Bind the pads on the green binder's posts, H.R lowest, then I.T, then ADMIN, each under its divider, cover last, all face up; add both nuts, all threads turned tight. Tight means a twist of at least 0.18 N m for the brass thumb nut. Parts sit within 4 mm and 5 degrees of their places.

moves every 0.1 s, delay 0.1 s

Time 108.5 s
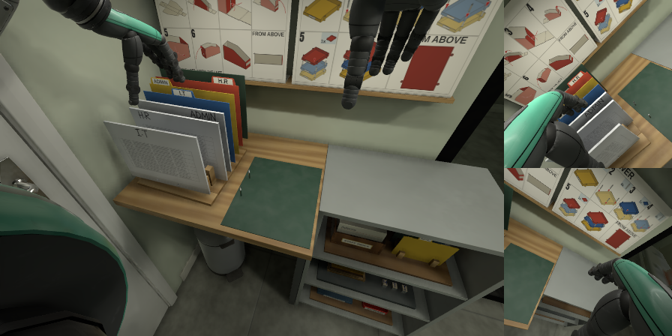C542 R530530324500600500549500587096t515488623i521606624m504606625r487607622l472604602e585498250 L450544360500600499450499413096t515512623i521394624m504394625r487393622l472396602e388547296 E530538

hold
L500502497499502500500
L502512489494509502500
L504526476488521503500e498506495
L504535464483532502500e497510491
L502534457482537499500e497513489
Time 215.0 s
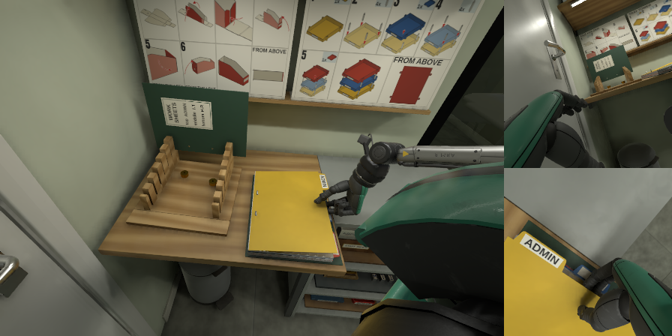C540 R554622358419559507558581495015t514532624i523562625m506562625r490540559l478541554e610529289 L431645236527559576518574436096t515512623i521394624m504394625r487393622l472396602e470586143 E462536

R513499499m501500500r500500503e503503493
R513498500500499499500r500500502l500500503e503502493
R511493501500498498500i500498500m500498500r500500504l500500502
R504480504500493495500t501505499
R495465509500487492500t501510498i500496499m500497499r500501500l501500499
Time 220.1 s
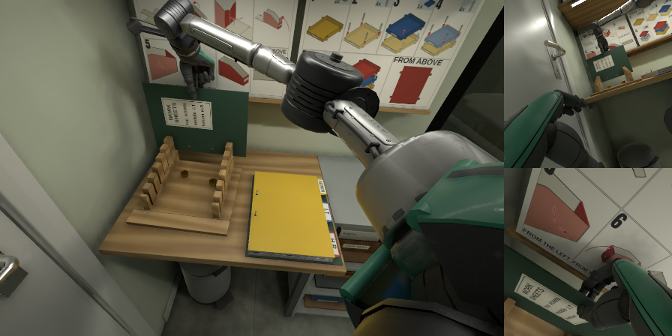C540 R460567411500600500513500599005t515535625i524556625m506555626r490540566l478539560e524532335 L431645236527559576518574436096t515512623i521394624m504394625r487393622l472396602e470586143 E462536

Ri500495500
Rt500507498i500498499m500498498
Rt501516495i498496497m499496496r500500498l501500498
R500498500t502523491i498494496m499493495r500500497
R500492500t503523491i498493496m499492495l501500497
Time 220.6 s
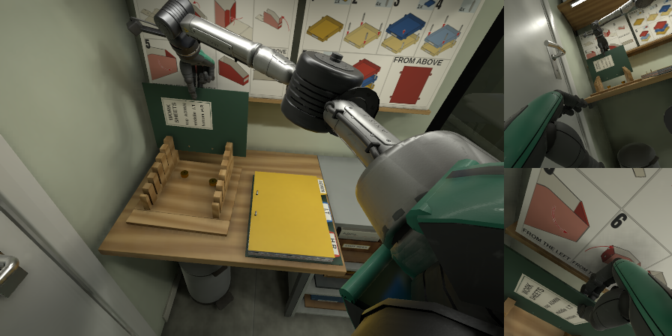C540 R460567410500600500513500599000t515536624i523551624m506551624r490540565l479539559e524532335 L431645236527559576518574436096t515512623i521394624m504394625r487393622l472396602e470586143 E462536

R500483501t503521492r500500497
R500474500m500491495r500500497l500500498
R500469499r500500497l500500498
R500467498i498492497r500500497l500500498
R500470499
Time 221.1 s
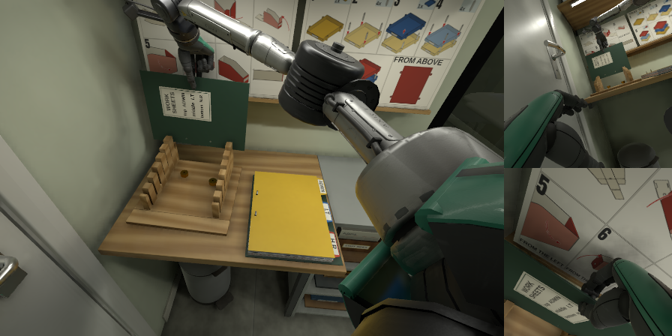C540 R460557411500600500513500599000t515539624i523552624m507552624r491540560l479539555e522527333 L431645236527559576518574436096t515512623i521394624m504394625r487393622l472396602e470586143 E462536

R500481500t502519492r500501497l500501498
R500492500
hold
Ri499490496r499501499l500501498
R504500499499500500500
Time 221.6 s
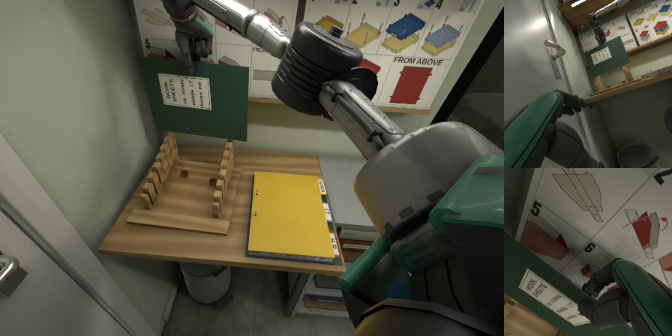C540 R460550411500600500513500599000t516539624i522552625m507551624r491541557l479540553e520524332 L431645235527559576518574436096t515512623i521394624m504394625r487393622l472396602e470586143 E462536

R523500497494500501500
R544499496489500502500t501519492i498492496r500502499
R558499496486500502500
R560499495485499502500
R559499495485499502500
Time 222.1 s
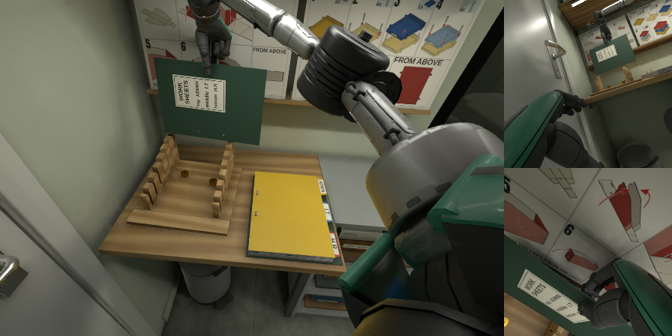C540 R477551409498599485513515598000t516539624i523552624m508551624r490543556l478541551e536525335 L430645235527559576518574436096t515512623i521394624m504394625r487393622l472396602e470586143 E462536

R557499494485500502500
R557500494484500502500
R558501494484500502500
R558501494485500502500
R555503493486500501500
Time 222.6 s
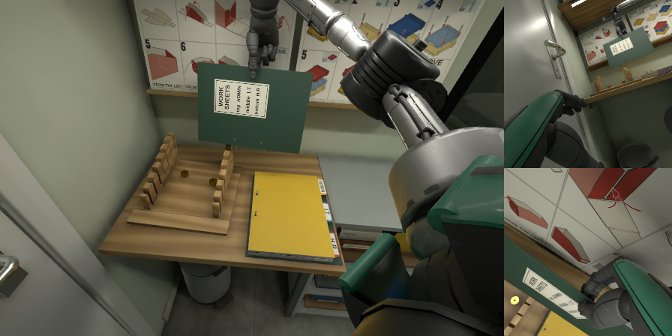C540 R507551405494591460512541591000t516539624i523552624m508551624r490543556l478541551e552526335 L431645236527559576518574436096t515512623i521394624m504394625r487393622l472396602e470586143 E462536

R547510490489502501500
R538519485491505501500
R527526482492509501500
R517528482492512502500
R511527484491515502500
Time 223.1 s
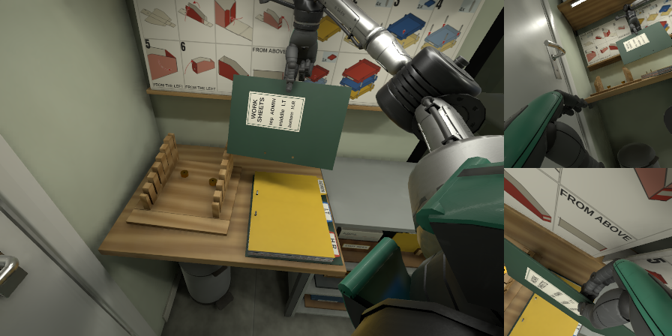C540 R526559398488583445518556581000t516538624i523552624m507551624r490543556l478541551e567532332 L430645236527559576518574436096t515512623i521394624m504394625r487393622l472396602e470586143 E462536

R509524486490516503500
R510522486489516504500
R511521486489516506500
R511521486489516506500
R511521486490515507500
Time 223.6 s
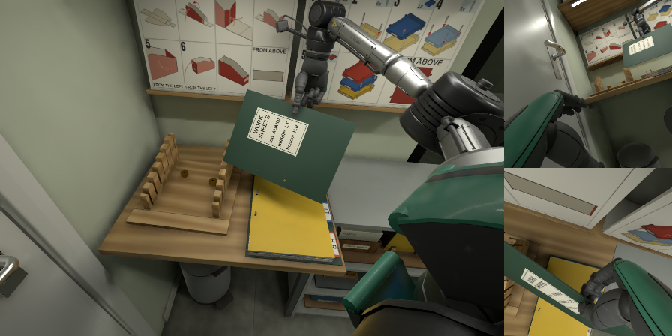C540 R531571390465571438533571562000t515538624i523551624m508551624r490543556l478541551e576538328 L431645236527559576518574436096t515512623i521394624m504394625r487393622l472396602e470586143 E462536

R511521485490515507500
R512520485491515508500
R512520485491515509500
R513520485492516509500t502520492i499494498
R513520484492516509500
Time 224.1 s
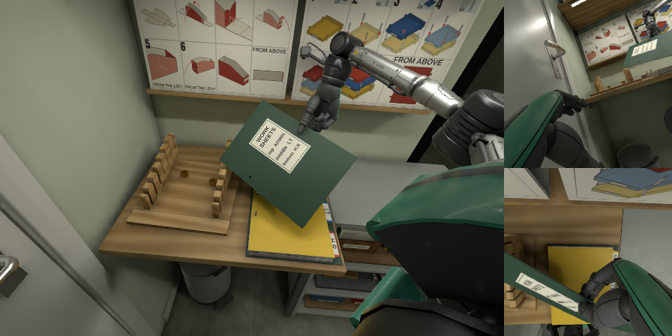C540 R536581382440554441536584540000t515538624i523551624m508552624r490543556l478541551e588539319 L431645236527559576518574436096t515512623i521394624m504394625r487393622l472396602e470586143 E462536

R513520484493515510500
R512520484493515511500
R512519484494516511500
R513519484495516511500
R513519483496515511500
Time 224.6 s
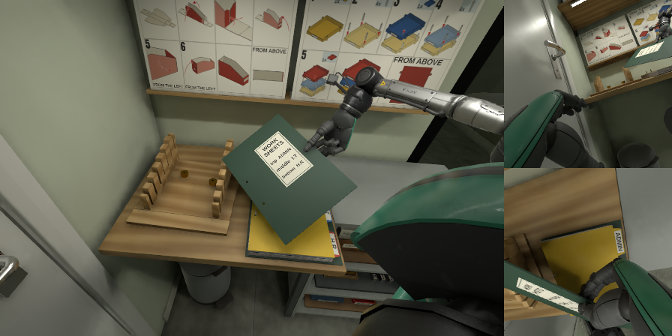C540 R541591374417534456528594520000t515538624i523551624m508552624r490543556l478541551e600534308 L430645236527559576518574436096t515512623i521394624m504394625r487393622l472396602e470586143 E462536

R513520483496515511500
R512520483497516511500
R512519483497516512500
R512519483498516512500
R512519483499515512500
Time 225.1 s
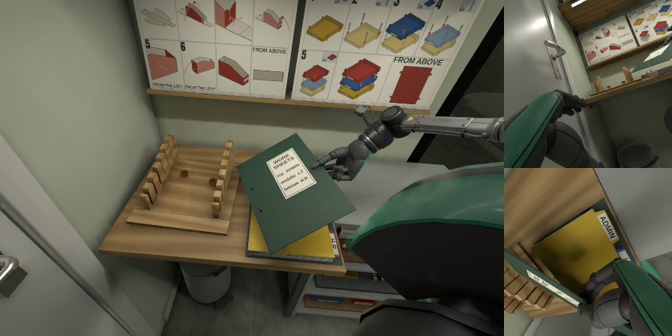C540 R547600367403514480513599509000t515538624i523551624m508552624r490543556l478541551e606529297 L430645236527559576518574436096t515512623i521394624m504394625r487393622l472396602e470586143 E462536

R511518483500515512500
R511518483500516513500
R510517484500515512500
R507511489500510507500t503521491
hold
